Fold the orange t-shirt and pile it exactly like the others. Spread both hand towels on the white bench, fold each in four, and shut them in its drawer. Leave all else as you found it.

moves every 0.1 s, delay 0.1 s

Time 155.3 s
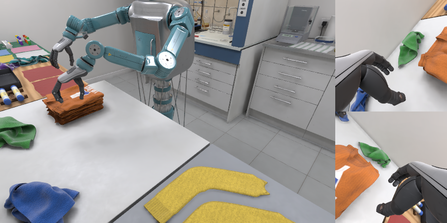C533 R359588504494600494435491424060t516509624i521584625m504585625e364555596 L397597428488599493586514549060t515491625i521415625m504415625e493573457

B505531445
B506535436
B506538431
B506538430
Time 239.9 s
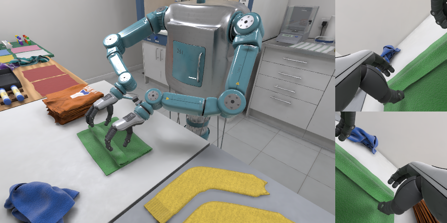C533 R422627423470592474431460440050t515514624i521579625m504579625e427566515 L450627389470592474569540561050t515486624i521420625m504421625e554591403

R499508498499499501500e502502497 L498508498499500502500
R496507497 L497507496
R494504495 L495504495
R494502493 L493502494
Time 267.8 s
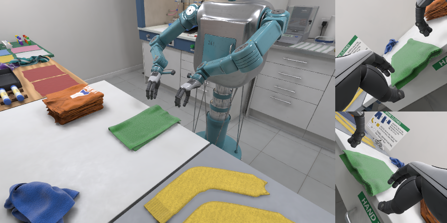C533 R478626482486590459471456415049t515515625i521579625m504580625e483585594 L514626461469590468560544567049t515485625i521421626m504421625e575560437

R515513493492509505500 L499513483494512507500e522510489
R514514494492509505500 L500514485494511507500e523513491
R513514494493508504500 L501513488495510506500e522513493
R512513494494507503500 L500512488496509505500e521513494
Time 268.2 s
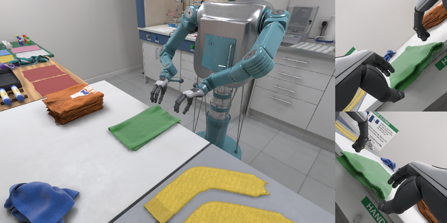C533 R484631478474583451463444426049t515515625i521579625m504580625e499599593 L513631454455583467565556551049t515485625i521421626m504421625e584564433

R510512493494506503500 L499512489496509505500e520513496
R509511494494506503500 L499511491496508505500e518512498
R506507496 L500506495e511508499
hold
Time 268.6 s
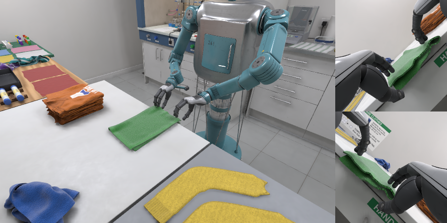C533 R488635475466577446459436435049t515515625i521579625m504580625e513607590 L513636450445577468567563539049t515485625i521421626m504421625e592569431

hold
L499500500500500500500
hold
hold
R498502498 L498502498
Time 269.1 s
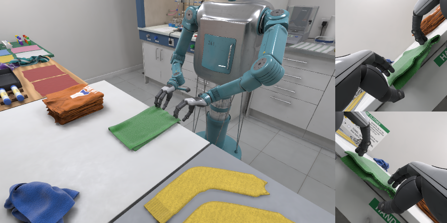C533 R489636475465576446459436436049t515515625i521579625m504580625e515608590 L513636450444577468567564538049t515485625i521421626m504421625e593570431

R495503496 L496503495e504504501
R493503493e494498492 L493503493e505506501
R491503491 L491503491e503504501
R489502491 L490502490
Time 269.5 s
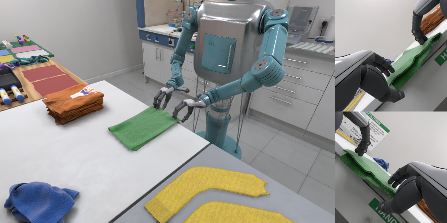C533 R487637473465576446459436436049t515515625i521579625m504580625e514608588 L511637448444577468567564538049t515485625i521421626m504421625e594571431

R490500491 L489500490
R492499492 L491499492
R494500494 L494499494
R496500496 L497500496
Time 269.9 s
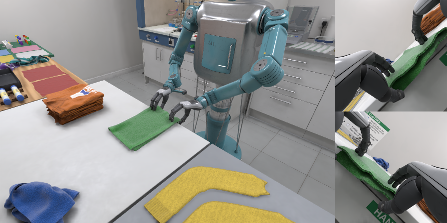C533 R483638470465577446459436436049t515515625i521579625m504580625e512607584 L507638444444577469567564538049t515485625i521421626m504421625e594571431

L499500499
hold
hold
hold
L501500502t500505500i500495500m500496500
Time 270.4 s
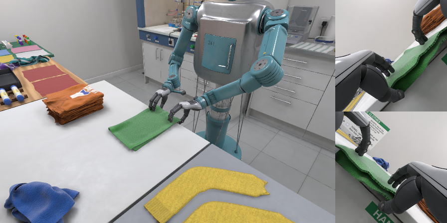C533 R482637469465576446459436436049t515515625i521579625m504580625e511607583 L506637443444577468567564538049t515485625i521421626m504421625e593571431

L502500504t500511500i500489500m500490500
L503500505t500515500i500485500m500485500
L503500506t500512500
L502500506
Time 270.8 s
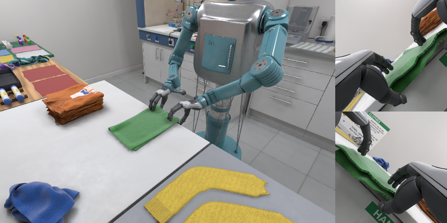C533 R482637469465576446459436436049t515515625i521579625m504580625e511607583 L507637445444577469567564538073t515497625i521408626m504409626e594572432

L501500506
L499500505
L498502504
L497504503
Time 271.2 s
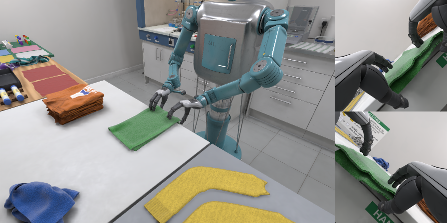C533 R482637469465576446459436436049t515515625i521579625m504580625e511607583 L507637447444577468567564538081t515501625i521405626m504405625e594572432

L497505502
L497505501
L497504500
hold
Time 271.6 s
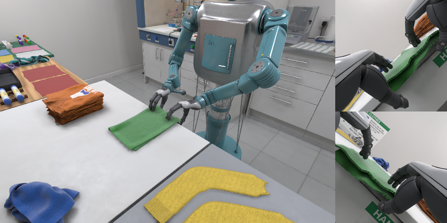C533 R482638469465576446459436436049t515515625i521579625m504580625e511607583 L506639448444577468567564538081t515501625i521405626m504405625e592574434

hold
hold
L502500501499500502500t500496500i500504500m500505500
L504501502497500505500t500491500i500510500m500511500e500504503
L506501503496500506500t500490500i500511500m500512500
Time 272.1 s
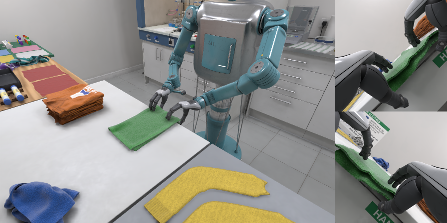C533 R482637469465576446459436436049t515515625i521579625m504580625e511607583 L506640448443575468565566537077t515499625i521408626m504408625e592575434

L505501503496500507500t500491500i500509500m500505500
L505501502496500508500t500498500i500504500m500504500
L505501502495500509500t500498500i500502500
L504501501494500510500t500498500e508517509
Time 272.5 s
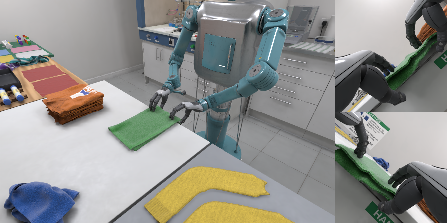C533 R482638469465576446459436436049t515515625i521579625m504580625e511607583 L508640449435566464558575533058t515491625i521418626m504417625e593578436

L503501501494500510500e508518511
L503502500494500510500t500498500
L500501499495500509500i500503500m500502500
L495501495497500505500i500501500m500501500
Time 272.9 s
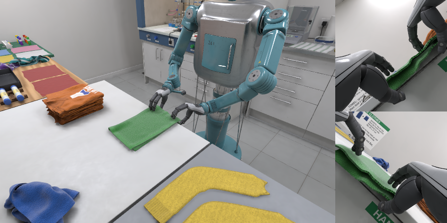C533 R482637469465576446459436436049t515515625i521579625m504580625e511607583 L509640449426553458546585526055t515489625i521418626m504418625e595585441

L491500491t500498500i500502500
L491500491t500499500i500499500m500499500
L493499493501500499500
L495496495502500498500
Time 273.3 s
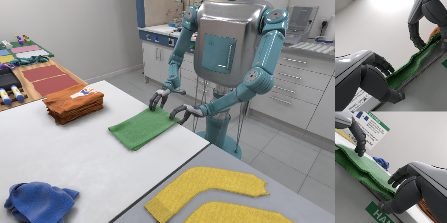C533 R482638469465576446459436436049t515515625i521579625m504580625e511607583 L506640446425550458544586525053t515487625i521420626m504419625e594586443

L498493497502500497500
L499492498502500496500
L500490499502500497500
L500489499502500497500e500489491
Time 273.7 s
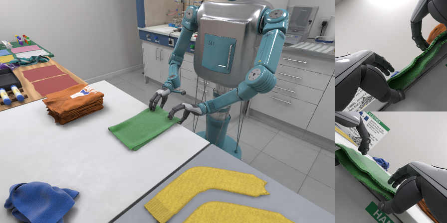C533 R482637469465576446459436436049t515515625i521579625m504580625e512607583 L505637445427555459548584527054t515488625i521419626m504418625e594583440

L500490500
L500494500
L500498500500500499500
L500500500
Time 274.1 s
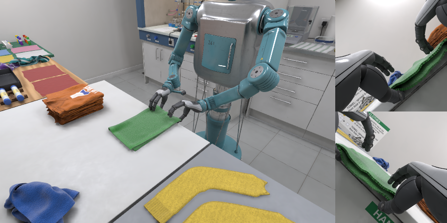C533 R482638469465576446459436436049t515515625i521579625m504580625e512607583 L505634445428557460550582528054t515488625i521419626m504418625e595580437

hold
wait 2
R500499501499500500500t500504500i500497500m500497500 Lt500498500i500503500m500503500
R500498501498500501500t500506500i500495500m500495500 L500499500501500499500t500496500i500505500m500505500
R500497502m500495500 Lm500505500
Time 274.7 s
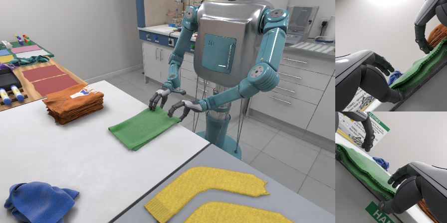C533 R482637469465576445459435436048t515515625i521578625m504579625e512607583 L505634445429557460550582528053t515487625i521419626m504419625e595579437

R501498501498500501500t500505500i500495500m500495500 L501499500501500499500t500495500i500506500m500505500
R501498501498500502500t500504500i500496500m500495500 Lt500496500i500506500m500505500
R501498501498500502500t500504500i500496500m500495500 L501499500501500499500t500495500i500506500m500505500
R500498502498500501500t500505500i500496500m500495500 L501499500501500498500t499495500i500507500m500505500
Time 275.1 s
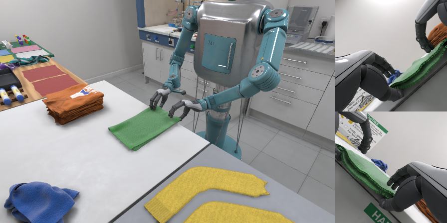C533 R482636469464574443460433438036t515522625i521572625m504573625e514608584 L505634445430559461551581529041t516482625i521427626m504426625e595579436

R500498502498500501500t500505500i500496500m500495500 Lt499494500i500507500m500505500
R500498501498500501500t500505500i500496500m500495500 L501500500500500499500t500494500i500507500m500505500
R501499501498500501500t500505500i500496500m500495500 L501500500501500499500t500493500i500507500m500505500
R500499501498500501500t500505500i500496500m500495500 L501500500501500498500t500493500i500507500m500505500
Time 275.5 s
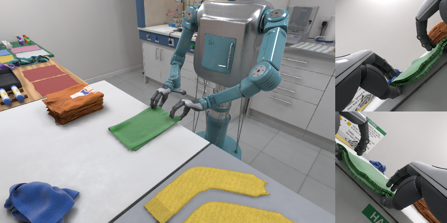C533 R482635470462572441461430440025t515527625i521567625m504566625e515608585 L505633445431561461553579530028t515476625i521435626m504432625e595578435

R500499501t500505500i500496500m500495500 L500500501501500498500t500493500i500507500m500505500
R500498501498500501500t500505500i500496500m500495500 L500500501501500498500t500493500i500507500m500505500
R501498501t500505500i500496500m500495500 L501500500501500498500t500493499i500507499m500505499
R501499501499500501500t499505500i500496500m500495500 L501500500501500498500t500493499i500507499m500506500
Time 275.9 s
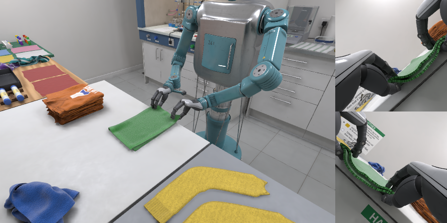C533 R482635470461570439462428442014t516533625i521563625m504560625e517608586 L506634445433563462555577531013t515468625i521443626m504438626e596577435

R500499501499500501500t499505500i500495500m500495500 L501500500501500498500t500494499i500507499m500505500
R500499501498500501500t500506500i500495500m500494500 L501500500501500498500t500494500i500507499m500505500
R500499501498500501500t500506499i500495500m500494499 L501500500501500498500t500498500i500504499m500506500
Rt500508499i500494500m500493499 Lt500498499i499502499m500506500
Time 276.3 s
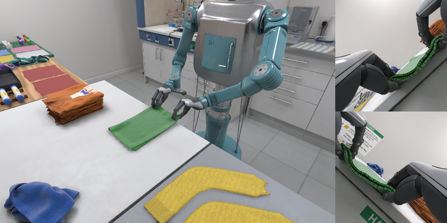C533 R482634470461568438463426443005t515537625i521558626m504555626e518609586 L506634445434566463557575532005t515466625i522447626m504443626e596576434

Rt500504499i500493500m500492499 Lm500506499
Ri500492499m500497499 Lm500507499
Ri500490497 Lt500491498i500505499m500502499
Rt501512497i499493498m501495497 Lt500487497i500508498m500502498
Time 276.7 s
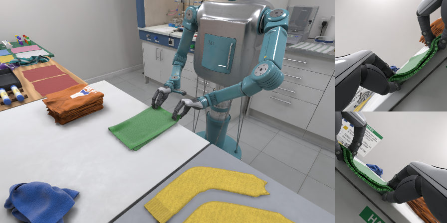C533 R482634471460567437464426444004t515535626i522555627m504552627e518609586 L506634445435567463558575533004t515467625i521447626m504449626e596576434

Rt501516496i498492497m501492497 Lt501483495i499510496m501503497
Rt501519494i498490496m501491496
Lt501483495
Li499508497
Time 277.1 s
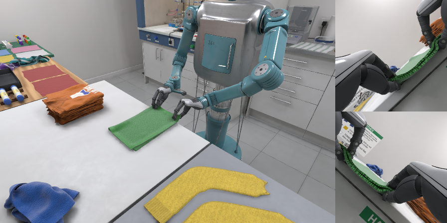C533 R482634471460567437464426444002t515536626i521554626m504553627e518609586 L506634445435567463558575533003t515467626i521450625m505448626e596576434

R499498500 L500499500501500499500
R497493499503501499500 L498494498502500497500
R497488497505501497500 L497489497503500494500
R496485496507500495500 L496485496504500492500e498481489
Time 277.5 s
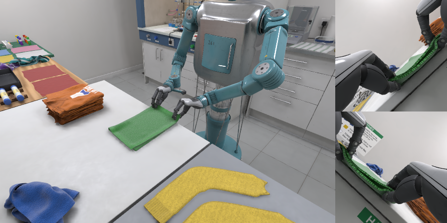C533 R482632470460569439463428442002t515536626i521554626m504553627e517609586 L506632445437569465560572534003t515467626i521450625m505448626e597575433

R496484495509500494500 L495484496505500491500e498478488
R495484494511500493500 L494484495506500490500e498476489
R494484493512500492500 L494483494507500488500e497474489
R493483492513499491500 L492482492508500486500e496471490
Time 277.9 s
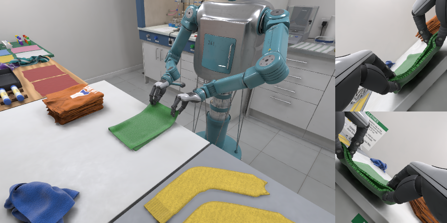C533 R480626468467580449457440433002t515536626i521553626m504552627e506604583 L504626443447580470569560539003t515467626i521450625m505448626e596567428

R493483491515499490500 L492483492509500485500e494468491
R492484490516500490500 L491484491509500484500
R493486490516500490500 L491486491509500483500
R492488490516500489500 L491488491510500483500
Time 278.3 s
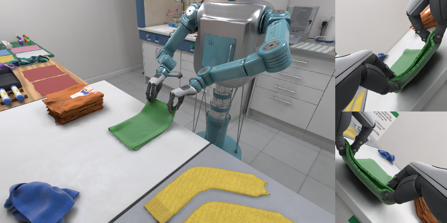C533 R477620465479592468450462422002t515536626i521553626m504552627e493597574 L501620440467592481581539545003t515467626i521450625m505448625e593554425

R492490491515500490500 L492490491510500484500
R494492491514500491500 L493492492509500486500e485472504
R495493492513500492500 L494493493507500487500
R495494493511500492500 L495494494506500488500
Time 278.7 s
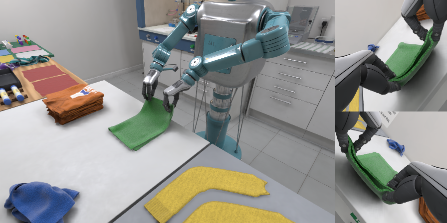C533 R475616462492599488447486417001t515536626i521553626m504552627e487589561 L499616437488599493586514548003t515468626i520451625m505448625e588542425

R495496494509500493500 L495496495506499490500
R495498495508500495500 L496498495505499491500
R497498496507500496500 L496499497504500492500
L498499498
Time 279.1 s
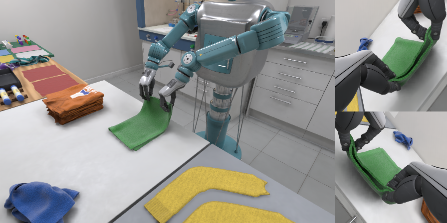C533 R473615461501600502446502416001t515536626i521553626m504552627e486583552 L497614435502600501587498549003t515468626i520451625m505449625e582536428

R499500499502500499500 L500499500501500499500
R500500500 L501500500
R500500500500500500500
hold
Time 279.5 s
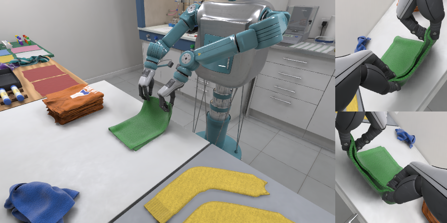C533 R473614460503600505446506416001t515536626i521553626m504552627e486581550 L497614435504600502587495549003t515468626i520451625m505449625e581535429

L500500500
B501500500
B509500500
B523500500
B537501500
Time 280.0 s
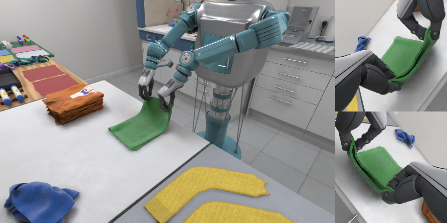C533 R473614460503600504446505416001t515536626i521553626m504552627e485582549 L496614434504600502587496549003t515468626i520451625m505449625e580535428

B548501500
B555501500
B557501500
B555501500
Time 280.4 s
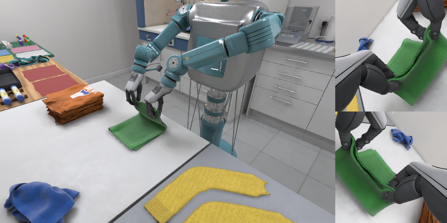C533 R458614445503600504446505416001t515536626i521553626m504552627e471582535 L482614420504600502587495549003t515468626i520451625m505449625e566535414

B549501501
B539501501
B526501500
L502499501500500500500 B512500500
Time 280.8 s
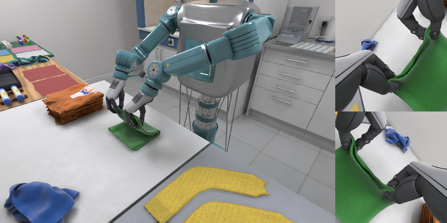C533 R442615429503600505446506416001t515536626i521553626m504552627e455582520 L466615404504600503587495549003t515468626i520451625m505449625e551535398

hold
hold
L500499501
hold
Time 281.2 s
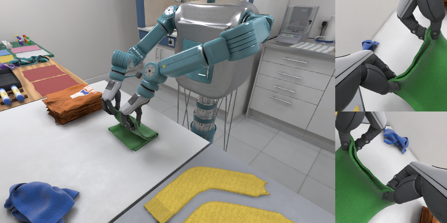C533 R441614428503600504446505416001t515536626i521553626m504552627e453582517 L464614403504600502587495549003t515468626i520451625m505449625e549535396

hold
hold
hold
hold
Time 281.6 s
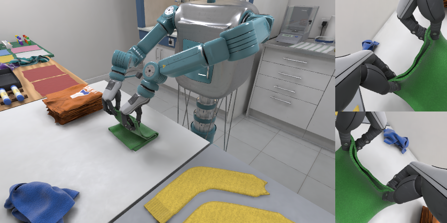C533 R441614428503600504446505416001t515536626i521553626m504552627e453582518 L464614403504600503587495549003t515468626i520451625m505449625e549535396

R499503499502500499500 L499503498501500498500
R498506497504500497500 L498506497502500496500
R498509495506500496500 L497510496504500494500
R497511495507500496500 L497512495504500492500
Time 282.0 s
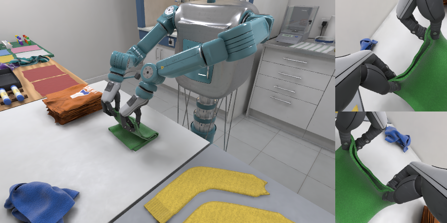C533 R440616427506600508447510416001t515536626i521553626m504552627e453581516 L464616402508600505587491549003t515468626i520451625m505449625e547536397

R497513495509500495500 L497513495505500491500
R497515495510500494500 L496515495506501490500
R497516495509500494500 L496516495506501490500
R497517496509500494500 L497517496505500491500
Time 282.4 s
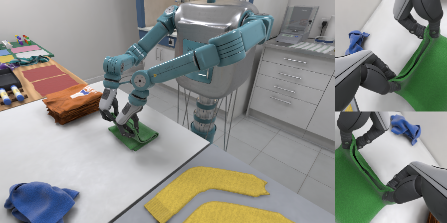C533 R439622425513597521448525418001t515536626i521553626m504552627e455577508 L463622400522597512585475547003t515468626i520451625m505449625e542541401

R497515497508500495500 L497515497504500492500
R498513497507500496500 L498513497504500493500
R499511498505500497500 L499511498503500494500
R499509499504500498500 L499509498502500495500
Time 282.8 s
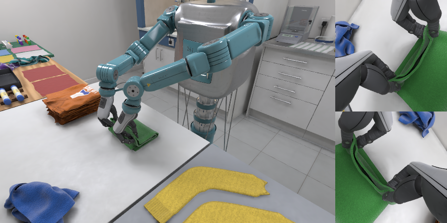C533 R438628424521593531450538422001t515536626i521553626m504552627e459571499 L462628399533593519581462545003t515468626i520451625m505449625e535549408

R499505500503500499500
hold
hold
hold
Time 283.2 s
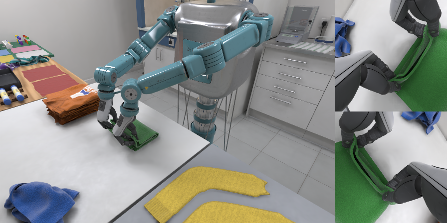C533 R438629424522591534451541423001t515536626i521553626m504552627e462568495 L462629399536591520580459545003t515468626i520451625m505449625e532552413

hold
hold
R499501499498500501500t501514496i499494498m500496498 L499501499499500502500t501485495i500504498m500501499
R498501498497500502500t501500498i500507500m500509499 L497501499498500503500t500498498i501490502m499490501
R498502497496500503500t500485499i500519500m500519499 L497501498498500504500t500512499i501478502m499483501
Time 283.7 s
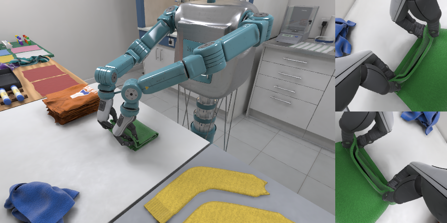C533 R438629424521592533450539422002t515536626i521553626m504552627e461569496 L461629399534592519580461545003t515468626i521451625m505448625e532552412

R498501496496500503500t500479499i500522500m500523499 L497501498498500504500t500517499i500474501m500480500
R498500495496500502500t500478499i500521499m500518500 L496501498498500504500t500517499i500476498m500484499
R498500496496500502500t500488499i500511499m500511500 L496500499498500504500i500487498m500488500
R498500497495500502500t500497499i500504499 L496500499498500505500t500503500m500493500
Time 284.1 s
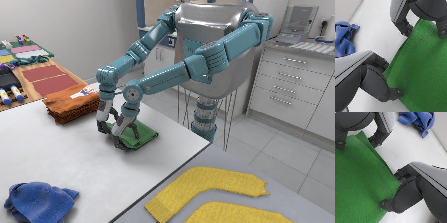C533 R437630422518594528449533421045t515516625i521577626m504576626e461571498 L460630398529594516582467546043t515483624i521424626m504427625e534551410

R498500497495500503500 L496500498497500505500
R498500497496500503500t500501500 L497500498497500504500
R498500496496500503500 L497499498498500504500e502495497
R498500497496500502500 L497499498498500504500
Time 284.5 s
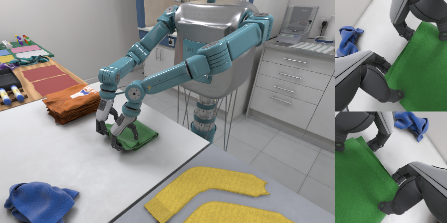C533 R436630421514597522448526419049t515515624i521578625m504579626e460574500 L458630397523597513584474547048t515485625i521422625m504421625e535550408

R498499497496500502500 L497499498498500504500
R497499497496500502500 L497501498498500504500
R497499497496500503500 L497500497498500504500
R498500498496500503500 L497500497497500504500
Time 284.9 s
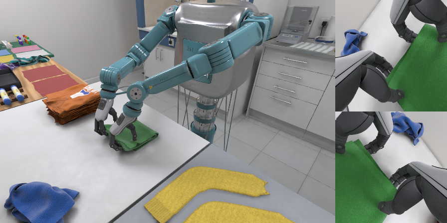C533 R435630419511598516447519417049t515515624i521578625m504579626e459575502 L457630396517598510586481548048t515485625i521422625m504421625e536549407

R498500498496500502500 L497499498497500504500
hold
R499500499499500501500 L500500500500500501500
hold
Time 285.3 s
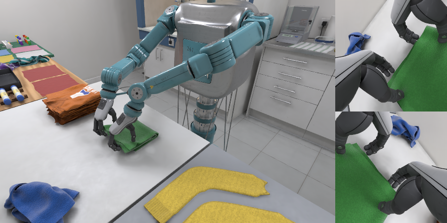C533 R434630418508599512447514417049t515515624i521578625m504579626e459577504 L455630395513599507586486548048t515485625i521422625m504421625e537548406

L500500500
hold
hold
R499499499498500501500 L499500498498500502500
R497499498496500503500 L498499497497500505500
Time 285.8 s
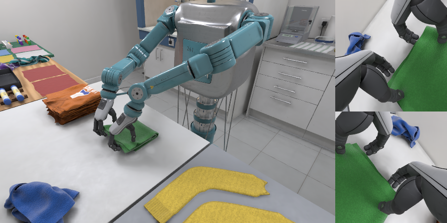C533 R434630418507599512447514417049t515515624i521578625m504579626e459577504 L456630395512599507586486548048t515485625i521422625m504421625e537548406

R496499497494500504500 L497498496496500506500
R496498496493500504500 L496498495496500507500
R494497495492500505500 L494497495496500508500e506503495
R493496494491500506500 L494496494495500509500e508504494
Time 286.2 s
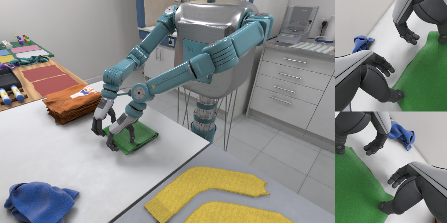C533 R432629417502600504446505416049t515515624i521578625m504579626e458579507 L454629394504600502587495549048t515485625i521422625m504421625e539547405

R492494492491500506500 L492494491495500510500
R490491491491500505500 L491491491495500509500
R493489494494500503500 L494489494497500506500
R497488498497500502500 L498488497498500503500
